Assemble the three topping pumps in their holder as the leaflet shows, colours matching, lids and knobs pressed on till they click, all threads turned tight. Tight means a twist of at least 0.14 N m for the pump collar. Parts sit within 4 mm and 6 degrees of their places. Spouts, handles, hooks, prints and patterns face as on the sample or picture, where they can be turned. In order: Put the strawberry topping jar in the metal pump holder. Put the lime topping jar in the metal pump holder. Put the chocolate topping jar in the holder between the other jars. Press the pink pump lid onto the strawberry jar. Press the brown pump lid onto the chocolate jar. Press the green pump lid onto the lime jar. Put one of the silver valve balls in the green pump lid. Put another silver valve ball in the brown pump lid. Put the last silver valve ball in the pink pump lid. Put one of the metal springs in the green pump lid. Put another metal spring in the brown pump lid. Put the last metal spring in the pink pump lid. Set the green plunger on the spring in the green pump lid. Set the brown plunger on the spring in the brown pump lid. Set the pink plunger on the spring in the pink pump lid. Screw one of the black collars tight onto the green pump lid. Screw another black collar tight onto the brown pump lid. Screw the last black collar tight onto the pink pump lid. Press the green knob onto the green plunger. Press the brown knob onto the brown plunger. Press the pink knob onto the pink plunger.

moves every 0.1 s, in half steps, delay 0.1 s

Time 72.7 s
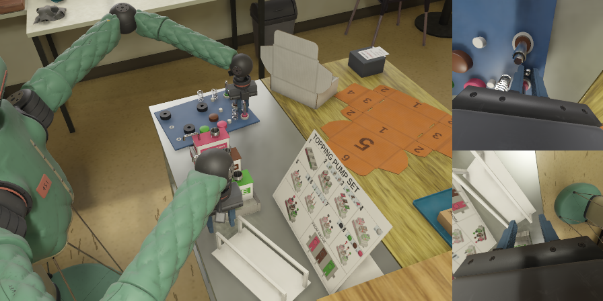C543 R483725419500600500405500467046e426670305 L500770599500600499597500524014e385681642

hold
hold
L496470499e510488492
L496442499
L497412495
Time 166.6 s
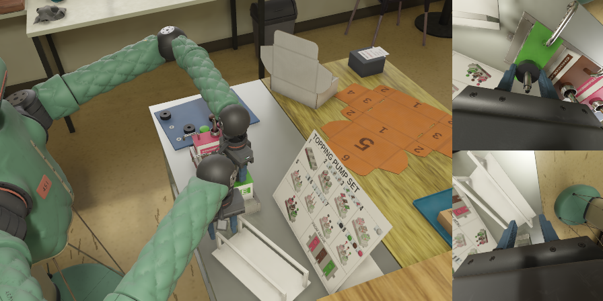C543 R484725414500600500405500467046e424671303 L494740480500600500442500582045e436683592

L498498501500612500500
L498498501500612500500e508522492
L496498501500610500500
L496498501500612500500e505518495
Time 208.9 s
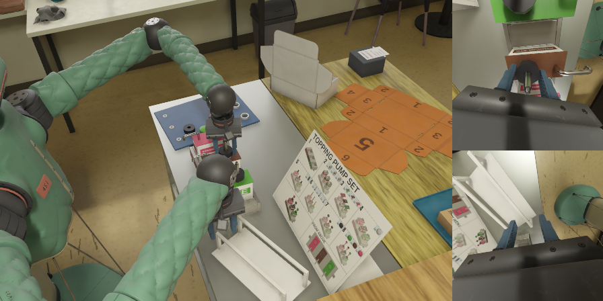C543 R484725414500600500405500467046e424671303 L484741506500600500400500509045e420686615

L498498501500608500500
L498498501500610500500e508516494
L498498501500610500500
L498498501500610500500e508518494
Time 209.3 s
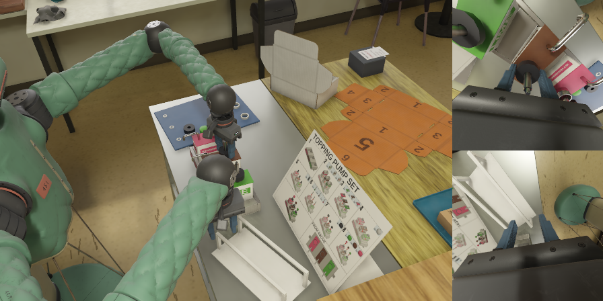C543 R484725414500600500405500467046e424671303 L484741506500600500437500578045e420689615

L498498499500614500500
L498500499499610502500e508514494
L498500501499568502500
L498498501500530500500
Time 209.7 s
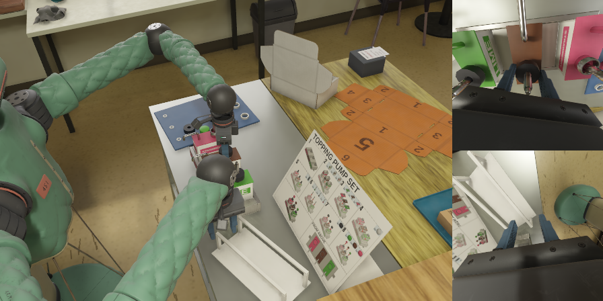C543 R484725414500600500406500467046e424671303 L484741506500600500505500600046e421691615

hold
hold
L498498499500504500510
L498498499500504500508
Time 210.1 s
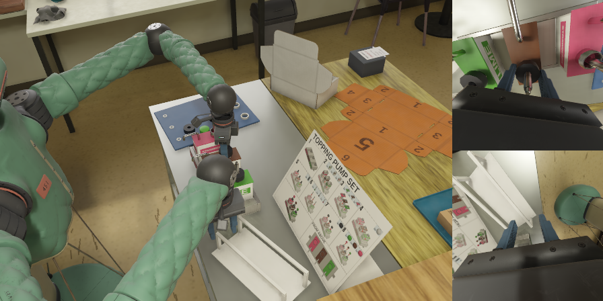C543 R484725414500600500405500467046e424671303 L485741506500600500510500599045e421691615

hold
L498498501
L497492503
L497470503
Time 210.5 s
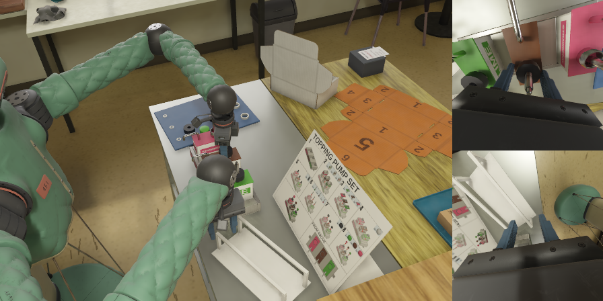C543 R484725414500600500405500467046e424671303 L485741506500600500512500599053e421691615

L495442503500498500500
L491416510500490500500
L484404523500478500507e486456507
L474406545498456499500e467454524
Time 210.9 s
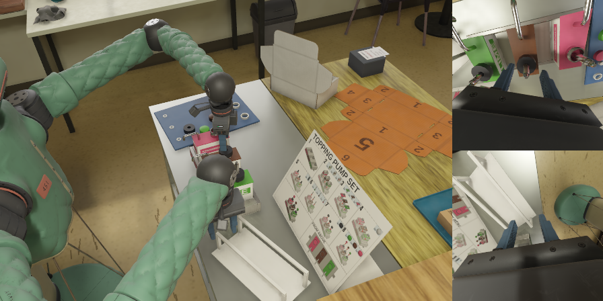C543 R484725414500600500406500467046e424671303 L484728508500600500507500600053e420687615

L463420565500432500500e450462541
L452454582500414500500e436480554
L447482592500404500500e426492561
L444508595500400500500e421506564
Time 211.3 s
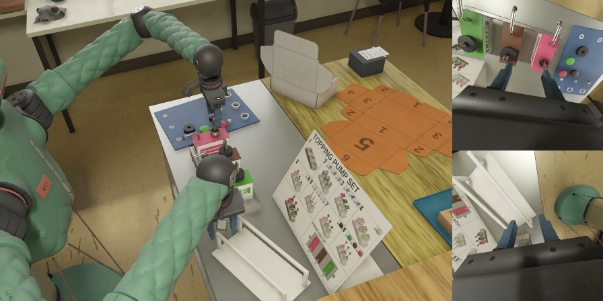C543 R484725414500600500406500467046e424671303 L475715522500600500455500589060e409678624

L446524589500402500500e422516560
L448536588500402500500e421522556
L448546588499404502500e418528555
L451554584499410502500e421530548
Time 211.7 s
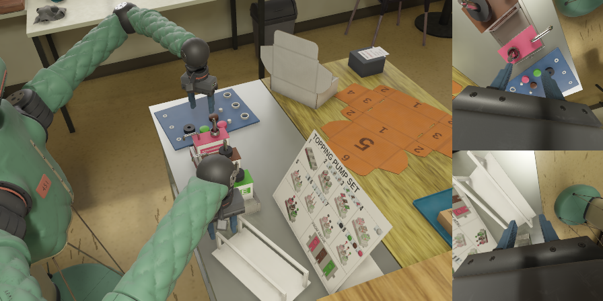C543 R484725414500600500405500467046e424671303 L465721541501600500407501537060e390679639

L452560581500414500500
L456564575500420500500
L459568572500422500500
L460576568499424502500
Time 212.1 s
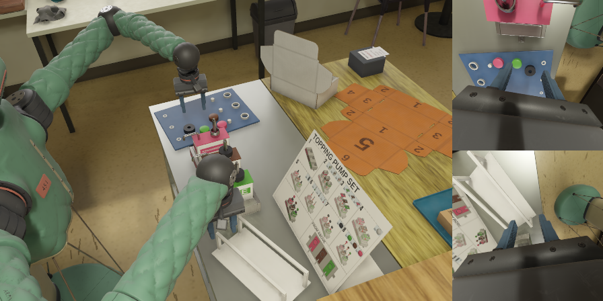C543 R484725414500600500405500467046e424671303 L455734558501600500403500476060e371687649

L461580562502432501500e438532523
L467584554502442501500
L472586542500452500500
L483572525500470500500
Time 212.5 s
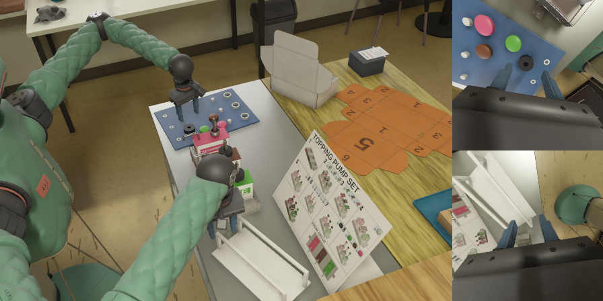C543 R484725414500600500405500467046e424671303 L448752571500600500425500434060e355694655

L491554512500486500500
L497526503
hold
L499496498
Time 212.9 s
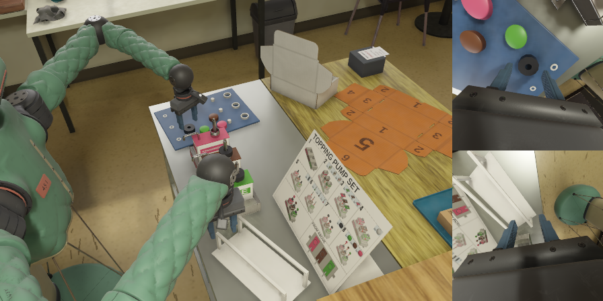C543 R484725414500600500405500467046e424671303 L446763573500600500432500426060e351699656

L499496498
hold
hold
L499498498
L501498496
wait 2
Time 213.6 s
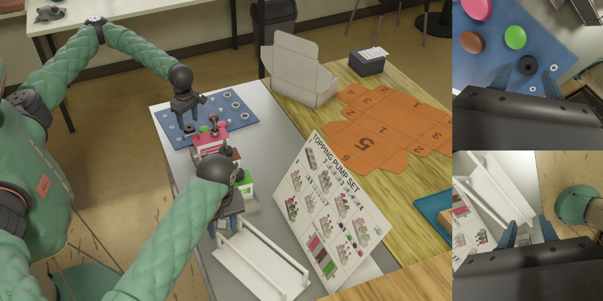C543 R484725414500600500405500467046e424671303 L446763573500600500432500427060e352699656

hold
L496512499
L496528499
L496532499
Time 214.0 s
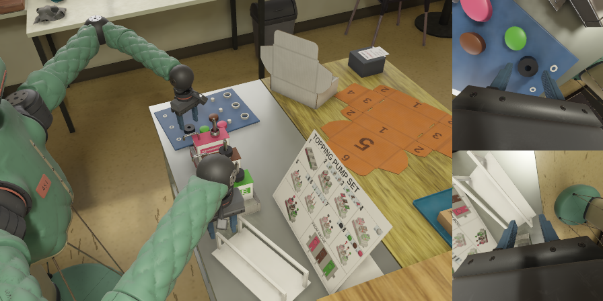C543 R484725414500600500406500467046e424671303 L446764573500600500432500427060e352700656

L498526499e511502499
L498514499
hold
hold
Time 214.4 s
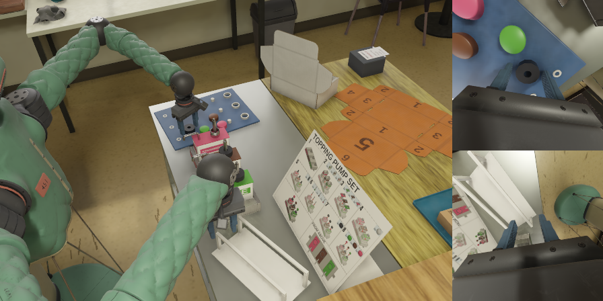C543 R484725414500600500406500467046e424670303 L446770573500600500432500427060e352700656

L498496499500500500481
hold
hold
hold
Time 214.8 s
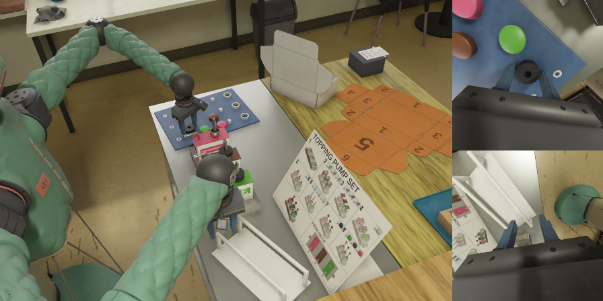C543 R484725414500600500405500467046e424671303 L446770573500600500432500427046e352701656

hold
hold
L501470496500496500500
L503438495500492500500
L507410487500478500500
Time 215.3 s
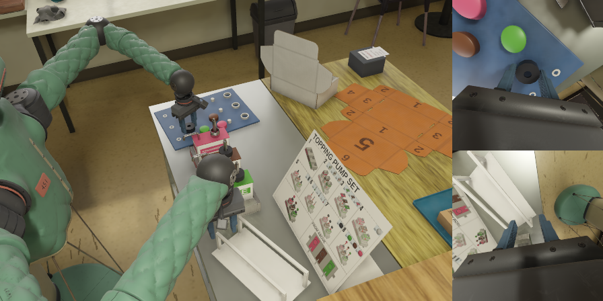C543 R484725414500600500405500467046e424671303 L446766573500600500434500425045e352700656

L512396478500462500500
L521392468502444501500e552460483
L527400460502430501500e564454477
L533404451500414500500e569454474
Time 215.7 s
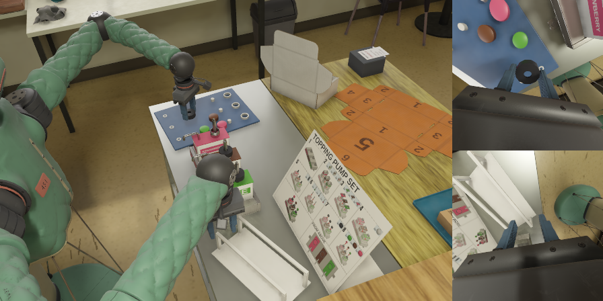C543 R484725414500600500405500467046e424671303 L450745568500600500461500408045e357694655

L534410447500404500500e574456470
L534424447500402500500e573458467
L537436446501400498500e571458465
L537444444501396498500e570458462
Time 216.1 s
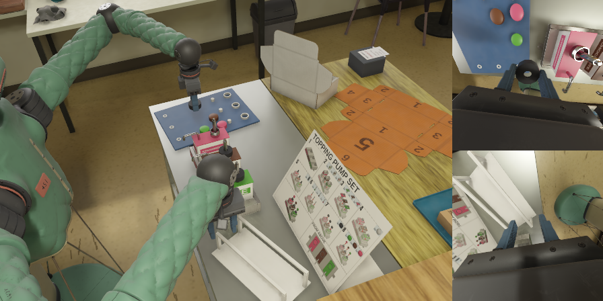C543 R484725414500600500406500467046e424671303 L458728557500600500530500405045e370684649

L537450446499396498500e566460459
L537460446498396499500e564464459
L537468446500394500500e565464457
L537482444500396500500e563468455
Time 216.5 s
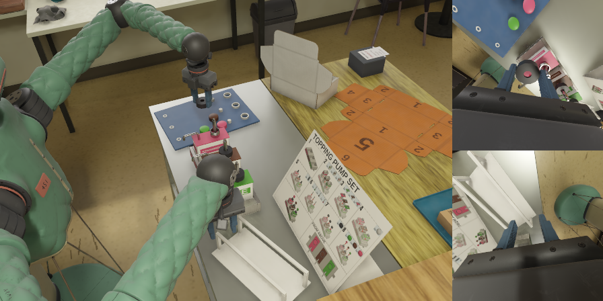C543 R484725414500600500405500467046e424671303 L466718545500600500588500452045e383675641

L538494442501394498500e562472454
L531512454499412498500e551486462
L518528472499442498500e535500476
L507526487498470499500
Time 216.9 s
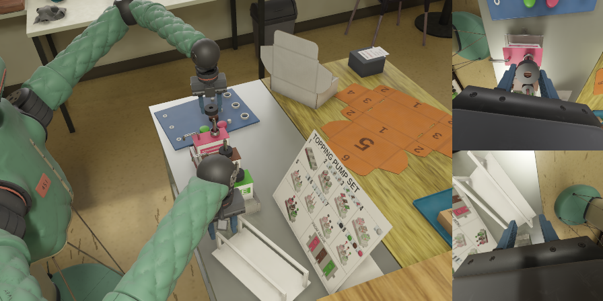C543 R484725414500600500406500467046e424671303 L474719534500600500598500518045e394668633

L501514498
hold
hold
L498496501
hold
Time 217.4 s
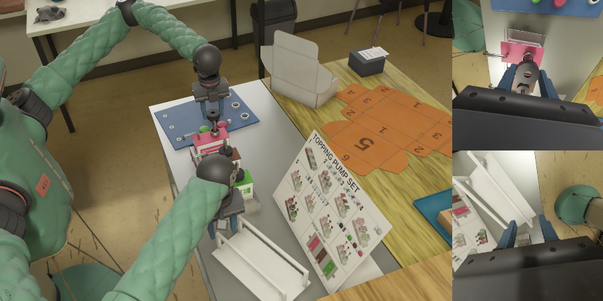C543 R484725414500600500405500467046e424671303 L475722533500600500596500526045e396669632

hold
L497498503
hold
L497496503
hold
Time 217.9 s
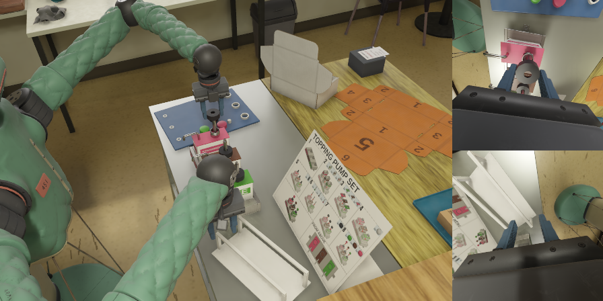C543 R484725414500600500405500467046e424671303 L475722533500600500596500526045e396669632

hold
L498512501
L498526501
L498532501
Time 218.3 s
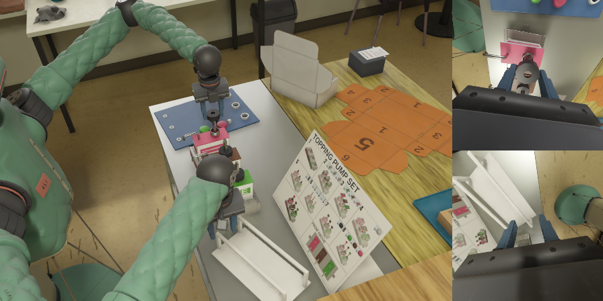C543 R484725414500600500405500467046e424671303 L475724533500600500596500526045e396669632

L498528501501500498500
L496524501
L496518499
L498508499
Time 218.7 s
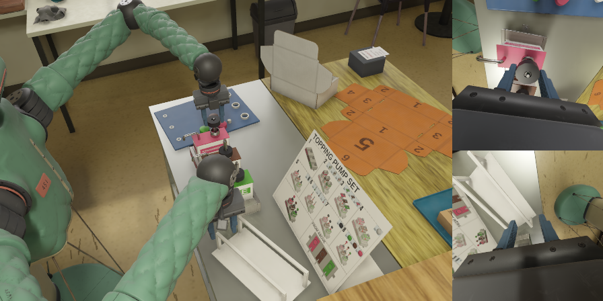C543 R484725414500600500406500467046e424671303 L475730533501600500596499526045e396672633

hold
hold
hold
L498516501
L498534501e512514495
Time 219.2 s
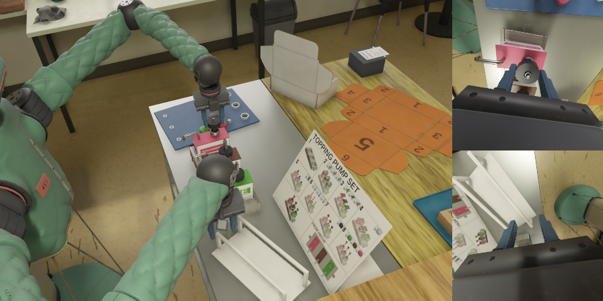C543 R484725414500600500405500467046e424671303 L475731533501600500596499526045e396673633

L498536501
L498524501500508500500
L498512501500546500500
L498502501500588500500e511518497
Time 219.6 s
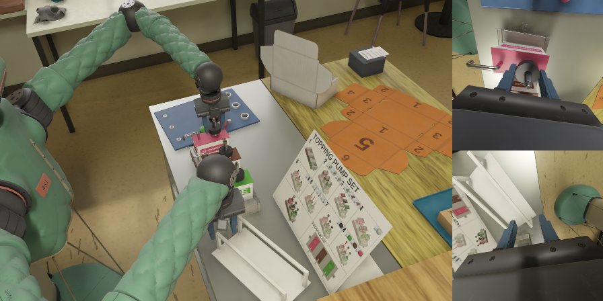C543 R484725414500600500405500467046e424671303 L475738533501600500597499524045e397675633

L498502501500610500500
L498502501500616500500e509518498
L498502501500614500500
L498502501500614500500e509518498
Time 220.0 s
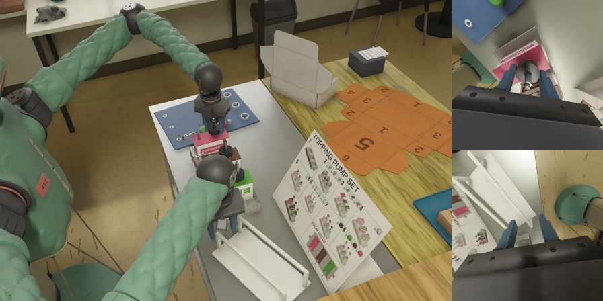C543 R484725414500600500405500467046e424671303 L475739533501600500588500453045e397678633

L498502501500612500500
L498502501502612501500e509514498
L498500501502610501500
L498500501500612500500
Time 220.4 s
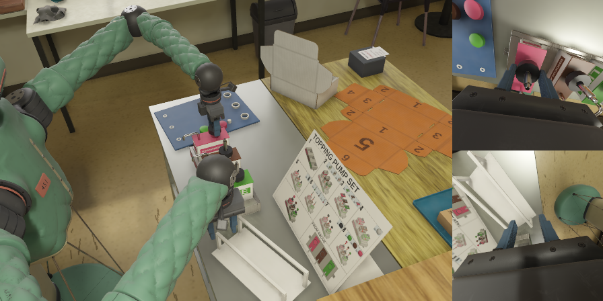C543 R484725414500600500405500467046e424671303 L475739533500600500527500404045e398681634

L497500503500610500500e509518496
L497500503500608500500
L498500501502610499500e509512496
L498500501502610499500
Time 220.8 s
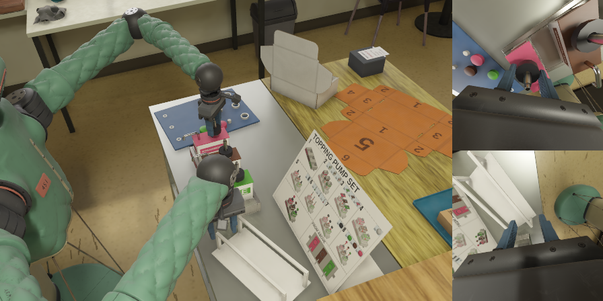C543 R484725414500600500405500467046e424671303 L475739533500600500448500414045e398684634

L498500501500610500500e510510494
L498500501500608500500
L498500501501608498500
L498500501501608498500e510514494
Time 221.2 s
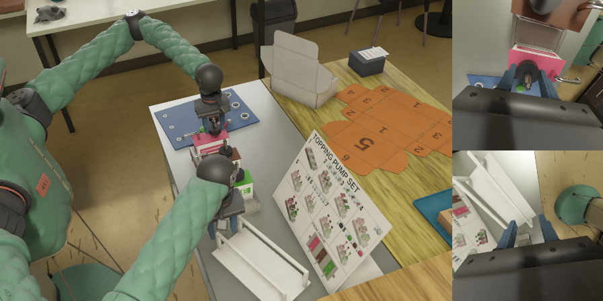C543 R484725414500600500405500467046e424671303 L475739533500600500402500478045e398685634

L498500501501610498500
L498500501501610498500
L498500501500608500500e507514498
L498500501500608500500
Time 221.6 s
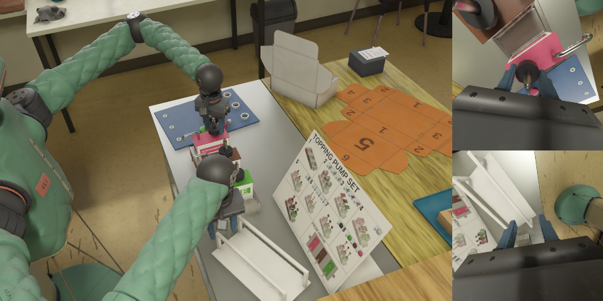C543 R484725414500600500405500467046e424670303 L475739533500600500417500555045e399688634

L498500501500610500500e507512498
L498500501500610500500
L498500501500610500500e507514498
L498500501500608500500
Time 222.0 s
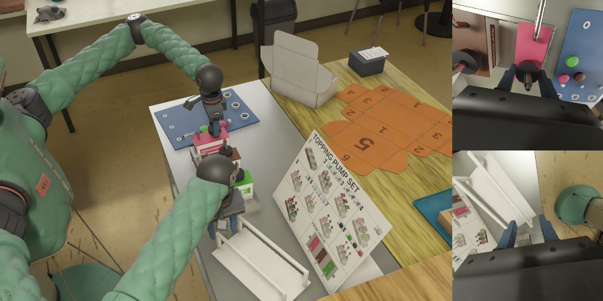C543 R484725414500600500405500467046e424670303 L475739533500600500472500596045e399690634

L498500501500608500500e507510496
L498500501500606500510
L498500501500576500508
L498500501500534500500
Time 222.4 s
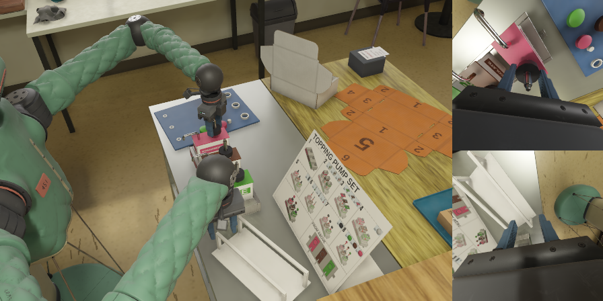C543 R484725414500600500405500467046e424671303 L475739533500600500558500582047e399691634

L498496501500508500500
hold
hold
hold
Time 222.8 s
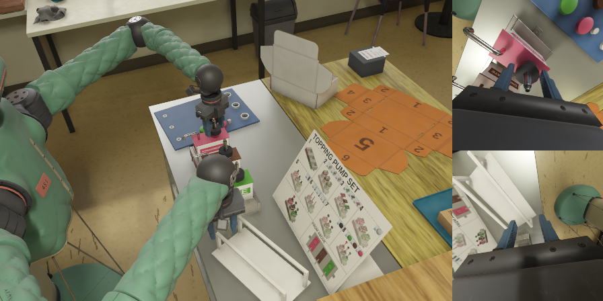C543 R484725414500600500406500467046e424671303 L475739533500600500570500572053e399692634

L498498499500454500500e505496497
L498498499500410500500
L498496501500390500500e505494495
L498498501500390500500
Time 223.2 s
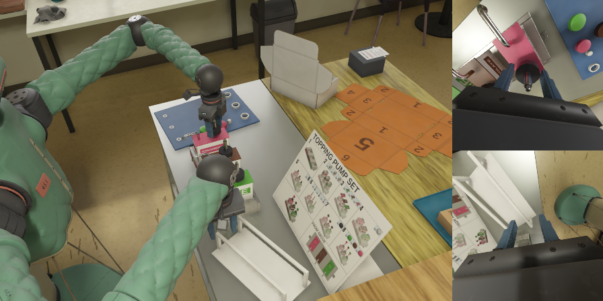C543 R484725414500600500405500467046e424671303 L475739533500600500534500594053e399691634

L498498501500390500500e505494495
L498498501500390500500
L498496501501390498500
L498496501501392498500e505494495
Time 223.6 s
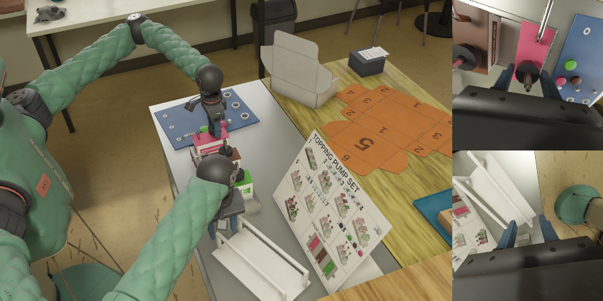C543 R484725414500600500405500467046e424671303 L475739533500600500455500590053e399689634

L498498501500388500500
L498498499500388500500e505492497
L498500499500390500500
L498496501500390500500e505492495
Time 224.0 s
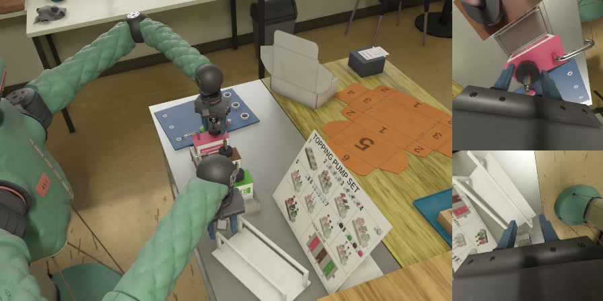C543 R484725414500600500405500467046e424671303 L475739533500600500404500529053e399687634

L498496501500390500500
L498496501500390500500e505494495
L498498501500390500500
L498498501500390500500e505492495
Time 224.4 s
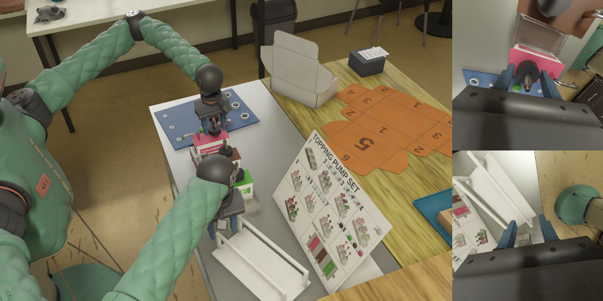C543 R484725414500600500405500467046e424671303 L475739533500600500413500450053e399685634

L498498499501392498500
L498496499501390498500e505492495
L498498501498388499500
L499498502498392499500e506492493
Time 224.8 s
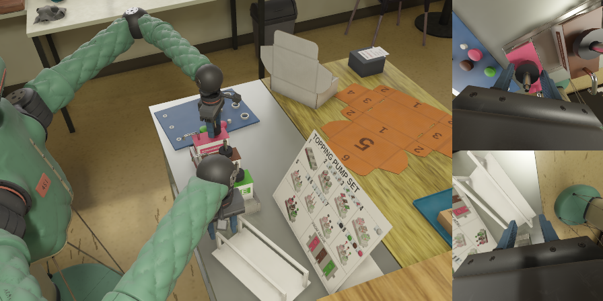C543 R484725414500600500406500467046e424671303 L475739533500600501476501403053e398683634

L498498501500390500500
L498496501500390500500
L498498501500390500500e505492495
L498498501500390500500
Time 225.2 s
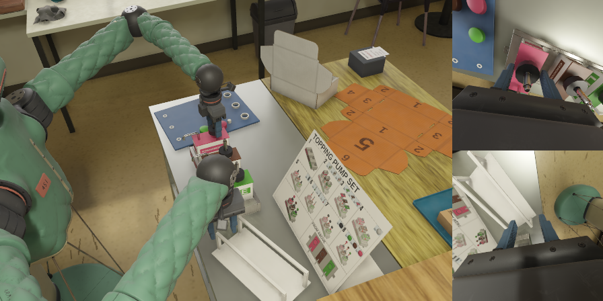C543 R484725414500600500405500467046e424671303 L475739533500600500554500416053e398681634

L498496499500390500500
L498498501500392500500e506490493
L498498501501388498500
L498496501501390498500
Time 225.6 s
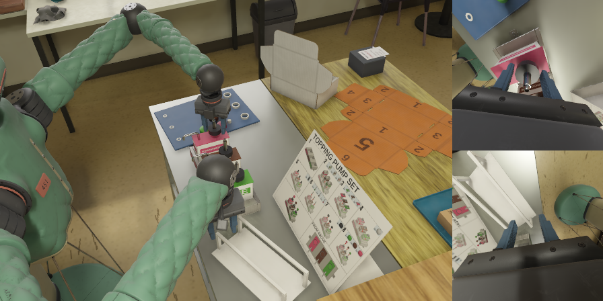C543 R484725414500600500405500467046e424671303 L475739533500600500598500482053e398678633

L498498501498412499488e506494493
L498498501498454499500
L498496501
hold
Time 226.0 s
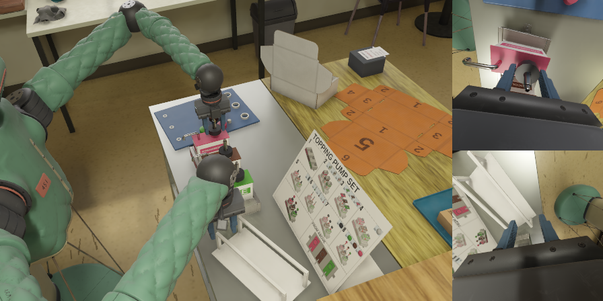C543 R484725414500600500405500467046e424671303 L475739533500600500595500532045e397675633

hold
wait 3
L498498501500544500500
L498498501500590500500
L498498501500610500500e512516495
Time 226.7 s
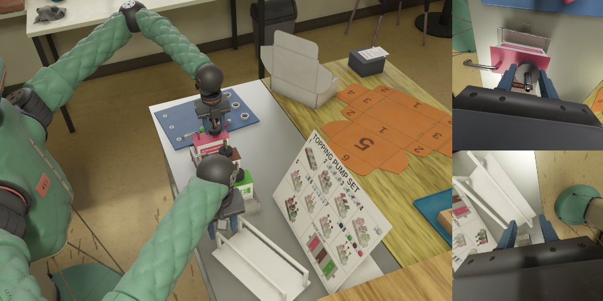C543 R484725414500600500405500467046e424671303 L475739533500600500598500521045e397676633

L498498501500610500500
L498498501500608500500e512516495
L498498501500610500500
L498498501500610500500e509516498
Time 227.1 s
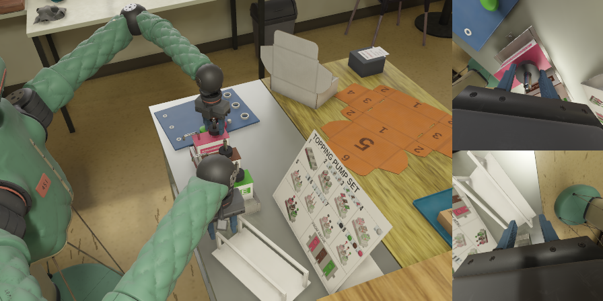C543 R484725414500600500405500467046e424671303 L475739533500600500582500443045e398679633

L498498501500610500500
L498498501500612500500e509514496
L498498501500608500500
L498498501500610500500e509514496
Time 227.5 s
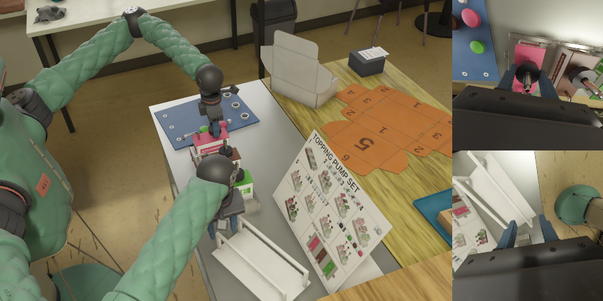C543 R484725414500600500405500467046e424671303 L475739533500600500515500401045e398682634

L498498501500612500500
L498498499500610500500e509512496
L498498499500612500500
L498498501500608500500
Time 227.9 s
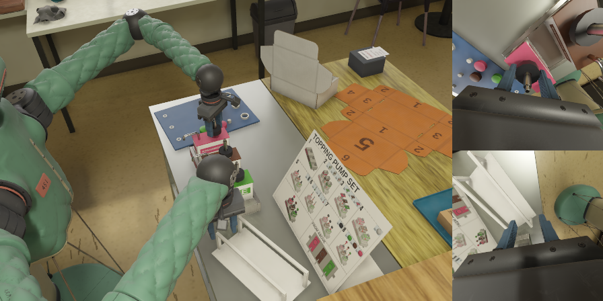C543 R484725414500600500405500467046e424671303 L475740533500600500438500422045e398684634

L498498501500608500500e506516500
L498500501500612500500
L498500501500610500500e507512498
L498500501500610500500
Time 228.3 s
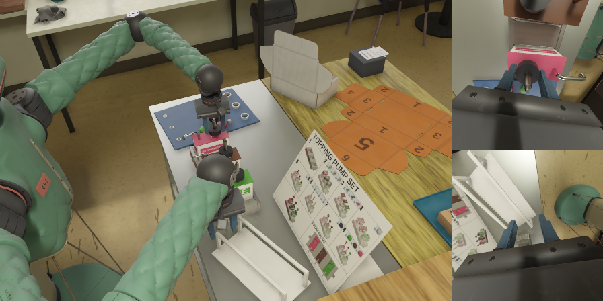C543 R484725414500600500406500467046e424670303 L475740533500600500400500491045e399687634

L498500501500610500500e507514498
L498500501500610500500
L498500501500610500500e507510496
L498500501500608500500
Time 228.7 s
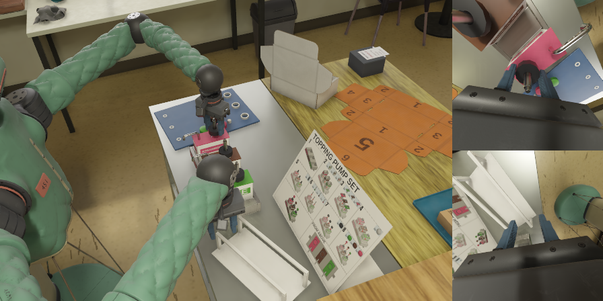C543 R484725414500600500405500467046e424670303 L475740533500600500426500567045e399689634

L498500501500608500500
L498500501500612500500e510514494
L498500501500612500500
L498500501500610500500e507510496
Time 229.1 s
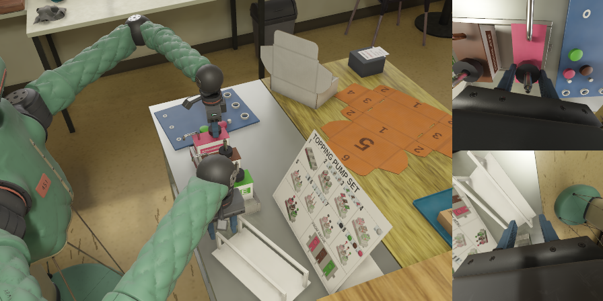C543 R484725414500600500405500467046e424671303 L475740533500600500497500600045e399691634

L498500501500608500500
L498500501500592500510
L498500501500548500508
hold
